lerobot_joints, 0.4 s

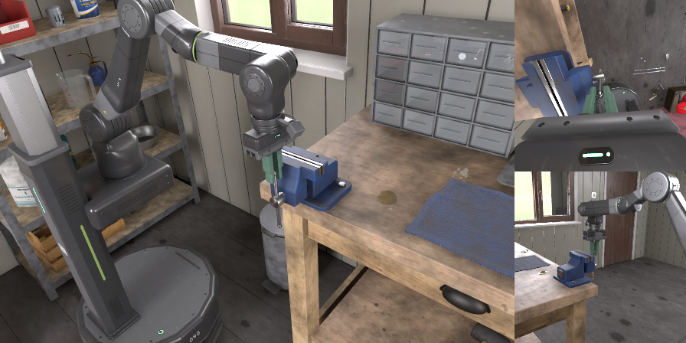R joints 80 48 49 0 82 -164, 105 -646 996, 0 -1 -100, -99 10 0, 12. Torso joints 409. Camera -448 -1166 1506, 58 60 -55, 67 -74 -10
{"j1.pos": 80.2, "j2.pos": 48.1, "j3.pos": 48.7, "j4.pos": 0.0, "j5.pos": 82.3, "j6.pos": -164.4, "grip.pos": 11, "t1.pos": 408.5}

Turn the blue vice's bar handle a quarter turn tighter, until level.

{"j1.pos": 79.6, "j2.pos": 40.9, "j3.pos": 63.1, "j4.pos": -0.2, "j5.pos": 67.9, "j6.pos": -165.4, "grip.pos": 0, "t1.pos": 408.3}
